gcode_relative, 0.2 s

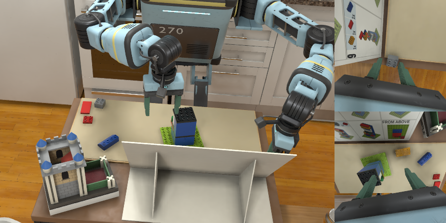R 579 -56 163, 0 0 -100, 22 -98 -1, 78. L 639 287 51, 7 -17 -98, -99 14 -9, 44. Base. Camera 1503 -28 956, -76 -1 -65, -6 100 5

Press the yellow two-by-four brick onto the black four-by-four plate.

T1 G91 G1 X17.9 Y-28.8 Z-37.0 A0.2 B-0.1 C-0.8 S77.7
